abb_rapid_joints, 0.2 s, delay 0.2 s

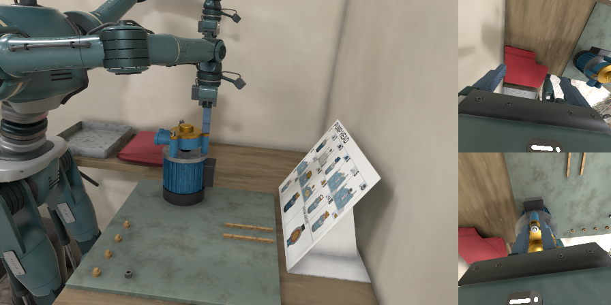R joints 99 4 -97 74 -80 87 -118, 484 38 243, -1 -1 -100, 12 -99 1, 23. L joints -25 129 31 92 125 -88 20, 440 373 396, 0 0 -100, 0 -100 0, 110. Torso joints 468. Base. Camera 602 -899 553, -5 93 -38, 99 8 8
T_ROB_R: MoveAbsJ [98.5,4.2,-97.1,73.6,-79.8,86.9,-118.2], vmax, fine, tool0;
T_ROB_R: g_MoveTo 23.1;
T_ROB_L: MoveAbsJ [-25.3,129.4,30.7,91.8,125.0,-88.4,20.4], vmax, fine, tool0;
T_ROB_L: g_MoveTo 110.0;
Set_torso [468.0];
Set_base [0.0,0.0,0.0];

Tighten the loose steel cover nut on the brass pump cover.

T_ROB_R: MoveAbsJ [98.2,4.3,-96.4,73.9,-80.6,87.2,-141.7], vmax, fine, tool0;
T_ROB_R: g_MoveTo 9.1;
T_ROB_L: MoveAbsJ [-25.3,129.4,30.8,91.6,125.0,-88.5,20.3], vmax, fine, tool0;
Set_base [0.2,0.0,0.0];
